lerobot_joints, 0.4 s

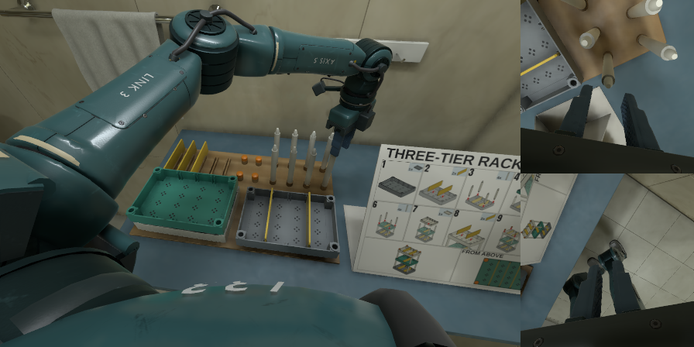R joints 131 72 -121 131 -76 88 -99, 330 -280 253, 1 1 -100, -43 -90 -1, 14. L joints 98 10 -109 57 -74 79 -65, 583 73 178, 0 -1 -100, 94 -33 0, 34. Torso joints 405. Base. Head 29 47. Camera 99 38 553, 60 33 -73, 48 -88 0
{"right_j1.pos": 130.6, "right_j2.pos": 71.6, "right_j3.pos": -121.2, "right_j4.pos": 130.9, "right_j5.pos": -76.1, "right_j6.pos": 87.6, "right_j7.pos": -98.6, "right_grip.pos": 13, "left_j1.pos": 97.6, "left_j2.pos": 10.4, "left_j3.pos": -108.9, "left_j4.pos": 57.0, "left_j5.pos": -73.5, "left_j6.pos": 79.4, "left_j7.pos": -65.4, "left_grip.pos": 31, "t1.pos": 405.1, "forward.pos": 0.0, "left.pos": 0.0, "turn_left.pos": 0.0, "pan.pos": 28.6, "tilt.pos": 46.9}

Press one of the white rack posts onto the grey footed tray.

{"right_j1.pos": 130.6, "right_j2.pos": 71.6, "right_j3.pos": -121.2, "right_j4.pos": 130.9, "right_j5.pos": -76.1, "right_j6.pos": 87.6, "right_j7.pos": -98.6, "right_grip.pos": 13, "left_j1.pos": 93.5, "left_j2.pos": 10.3, "left_j3.pos": -110.5, "left_j4.pos": 55.8, "left_j5.pos": -75.8, "left_j6.pos": 75.9, "left_j7.pos": -66.1, "left_grip.pos": 24, "t1.pos": 405.1, "forward.pos": 0.0, "left.pos": 0.0, "turn_left.pos": 0.0, "pan.pos": 28.6, "tilt.pos": 46.9}
